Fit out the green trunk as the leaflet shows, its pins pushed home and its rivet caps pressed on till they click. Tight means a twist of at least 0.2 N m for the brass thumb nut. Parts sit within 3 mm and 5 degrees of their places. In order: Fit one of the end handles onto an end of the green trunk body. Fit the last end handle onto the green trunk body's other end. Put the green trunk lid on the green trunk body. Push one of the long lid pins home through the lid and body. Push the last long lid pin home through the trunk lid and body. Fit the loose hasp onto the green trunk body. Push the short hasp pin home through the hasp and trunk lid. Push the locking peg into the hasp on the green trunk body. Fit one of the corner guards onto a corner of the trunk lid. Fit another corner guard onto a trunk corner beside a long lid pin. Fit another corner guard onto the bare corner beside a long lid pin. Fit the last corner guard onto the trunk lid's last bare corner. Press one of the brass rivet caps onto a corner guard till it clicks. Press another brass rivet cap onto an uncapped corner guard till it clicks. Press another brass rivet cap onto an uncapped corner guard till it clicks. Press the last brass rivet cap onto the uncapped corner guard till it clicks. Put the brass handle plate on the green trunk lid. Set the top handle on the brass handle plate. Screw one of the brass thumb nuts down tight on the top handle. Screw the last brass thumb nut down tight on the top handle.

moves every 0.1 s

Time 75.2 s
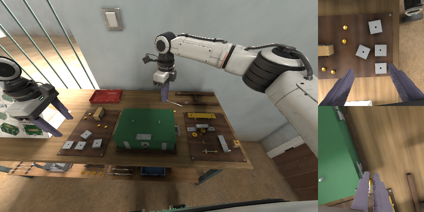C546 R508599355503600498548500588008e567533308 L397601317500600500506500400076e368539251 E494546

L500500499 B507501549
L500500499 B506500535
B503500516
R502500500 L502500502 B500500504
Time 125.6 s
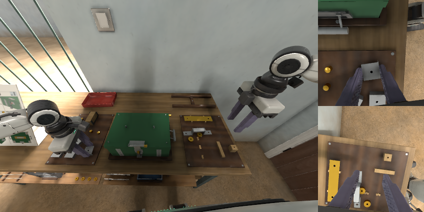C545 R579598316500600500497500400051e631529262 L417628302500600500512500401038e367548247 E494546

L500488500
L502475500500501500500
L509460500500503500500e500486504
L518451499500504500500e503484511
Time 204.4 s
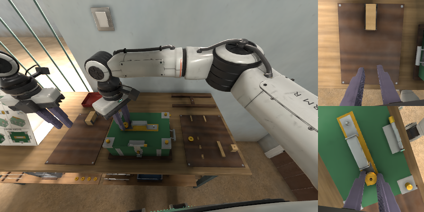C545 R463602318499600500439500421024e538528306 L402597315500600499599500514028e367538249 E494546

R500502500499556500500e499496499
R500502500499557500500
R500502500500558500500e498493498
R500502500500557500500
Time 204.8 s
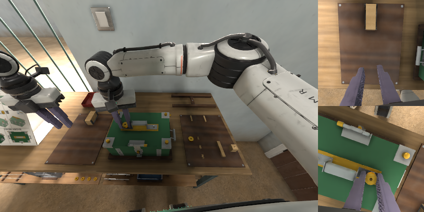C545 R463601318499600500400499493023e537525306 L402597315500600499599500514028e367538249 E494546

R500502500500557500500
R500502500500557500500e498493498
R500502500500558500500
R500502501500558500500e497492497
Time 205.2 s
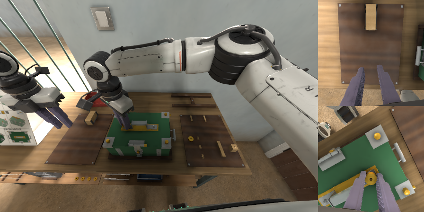C545 R463601318500600501429499571023e536523305 L402597315500600500599500514028e367538249 E494546

R500502501500557500500
R500502501500557500500e498493497
R500502500500557500500
R501502500500557500500e498492497
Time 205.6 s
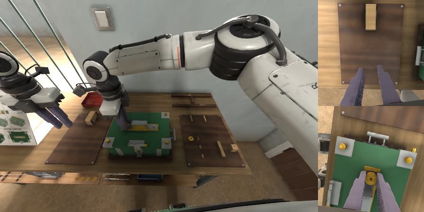C545 R463601318501600501507499600023e535519304 L402597315500600499599500514028e367538249 E494546

R501502500500557501500
R501502500500557501500e498491497
R501502500499558500500
R501502500499558500500e496490495
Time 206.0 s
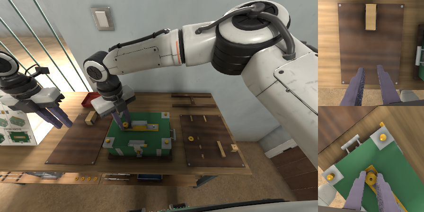C545 R463601318500600500580500560023e534516302 L402597315500600499599500514028e367538249 E494546

R501502500500557500500
R501502500500557500500e496489494
R501502500500557500500
R501502500500557500500
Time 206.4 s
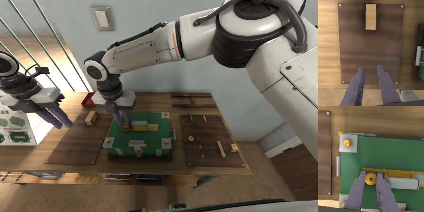C545 R463602318500600500598500479023e532511300 L402597315500600499599500514028e367538249 E494546

R501502500500557500500e499497498
R501502500500557500500e501500500
R500502500500557500500
R500502500500553500510
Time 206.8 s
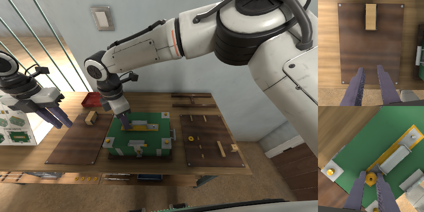C545 R463601318500600500549500413023e531510299 L402597315500600499599500514028e367538249 E494546

R500502500500534500506
hold
hold
hold
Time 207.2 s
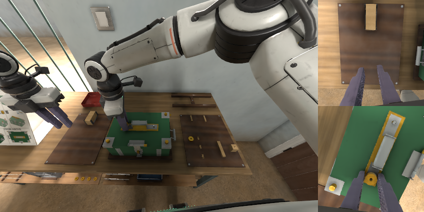C545 R463602318500600500521499402029e531509298 L402597315500600499599500514028e367538249 E494546

hold
R500499500500496501500
R500499500500477500500
R500498500500456500500
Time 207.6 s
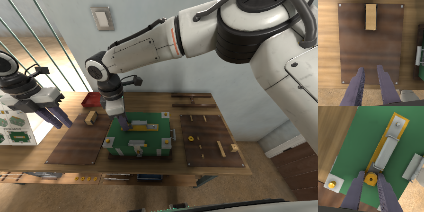C545 R463602318500600500535500406029e532510299 L402597315500600499599500514028e367538249 E494546

R500499500500446500500e505510507
R500500500500444500500
R500500500500444500500
R500500500500444500500e503509504
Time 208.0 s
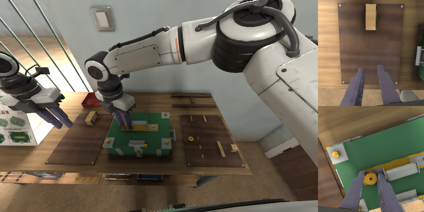C545 R463602318500600500593500463029e534515302 L402597315500600499599500514028e367538249 E494546

R500500500500444500500
R500500499500444500500
R501500500501444499500e502508503
R500501501501444500500
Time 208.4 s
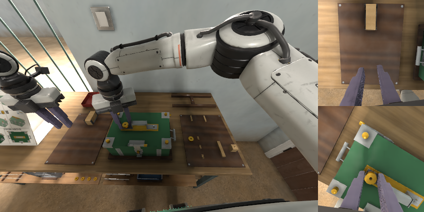C545 R463601318500600500589500545029e535519303 L402597315500600499599500514028e367538249 E494546

R499500500500444500500e501506502
R500500500500444499500
R500500500500444500500
R500501500500444500500e502506502
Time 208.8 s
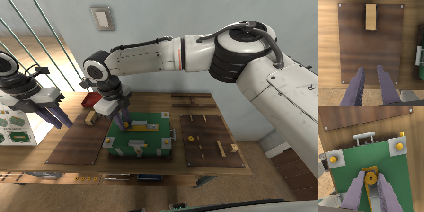C545 R463601318500600500526500597029e536522305 L402597315500600499599500514028e367538249 E494546

R500500500500444500500
R500500500501444500500
R500500500501444500500e502506502
R500500500500444500500
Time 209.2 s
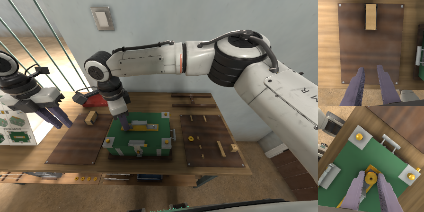C545 R463601318500600501445499583029e537525306 L402597315500600499599500514028e367538249 E494546

R500500500500444500500e501503501
R500501501500444500500
R500500500501444500500
R500500500500444500500e501505501
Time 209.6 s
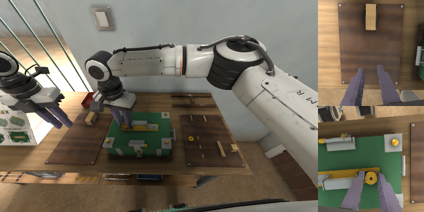C545 R463601318500600500401500514029e537527306 L402597315500600499599500514028e367538249 E494546

R500500500500444500500
R500500500500444500500
R500500500500444500500e501502500
R500500500501448500471
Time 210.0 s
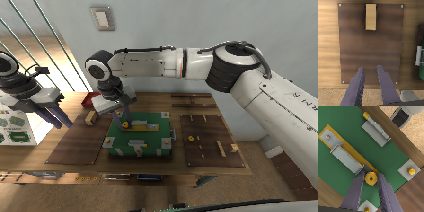C545 R463601318500600500424499435029e538529306 L402597315500600499599500514028e367538249 E494546

R500500500501467500500
R500500500500488500500
hold
hold
hold
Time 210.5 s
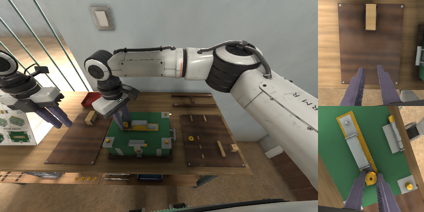C545 R463601318500600500446500416023e538529307 L402596315500600499599500514028e367538249 E494546

R500500500499524500500
R500500500499548500500e499497500
R500500500499557500500
R500500500500556500500e500494499
